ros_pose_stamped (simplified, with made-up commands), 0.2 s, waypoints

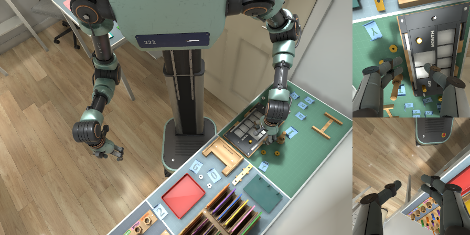R 381 -280 202, 0 0 -100, 0 100 0, 41, tips 0 -30 145, 12 28 147, -12 28 147. L 226 374 79, -2 1 -100, -84 -54 1, 45, tips 0 36 146, 12 -26 147, -12 -25 147. Base. Camera 685 90 1069, -49 -11 -87, -5 99 -10
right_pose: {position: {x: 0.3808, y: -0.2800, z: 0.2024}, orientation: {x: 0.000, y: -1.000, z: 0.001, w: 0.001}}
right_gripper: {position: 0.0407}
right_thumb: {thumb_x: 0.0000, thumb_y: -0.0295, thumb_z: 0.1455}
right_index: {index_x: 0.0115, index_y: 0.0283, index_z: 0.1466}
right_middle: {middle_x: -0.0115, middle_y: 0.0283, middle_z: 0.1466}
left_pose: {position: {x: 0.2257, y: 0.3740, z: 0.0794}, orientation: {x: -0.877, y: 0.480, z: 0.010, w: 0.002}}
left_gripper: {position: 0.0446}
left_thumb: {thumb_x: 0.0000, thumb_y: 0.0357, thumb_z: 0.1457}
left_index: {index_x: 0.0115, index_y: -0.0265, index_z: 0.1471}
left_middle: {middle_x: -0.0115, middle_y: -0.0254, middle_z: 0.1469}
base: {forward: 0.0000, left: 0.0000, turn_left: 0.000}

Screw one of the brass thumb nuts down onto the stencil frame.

right_pose: {position: {x: 0.3812, y: -0.2798, z: 0.2023}, orientation: {x: 0.000, y: -1.000, z: 0.000, w: 0.001}}
right_gripper: {position: 0.0415}
right_index: {index_x: 0.0115, index_y: 0.0285, index_z: 0.1470}
right_middle: {middle_x: -0.0115, middle_y: 0.0285, middle_z: 0.1470}
left_pose: {position: {x: 0.2451, y: 0.3778, z: 0.0793}, orientation: {x: -0.962, y: 0.274, z: 0.006, w: 0.002}}
left_gripper: {position: 0.0215}
left_thumb: {thumb_x: 0.0000, thumb_y: 0.0218, thumb_z: 0.1441}
left_index: {index_x: 0.0115, index_y: -0.0188, index_z: 0.1451}
left_middle: {middle_x: -0.0115, middle_y: -0.0184, middle_z: 0.1454}
base: {forward: -0.0003, left: -0.0003, turn_left: 0.000}
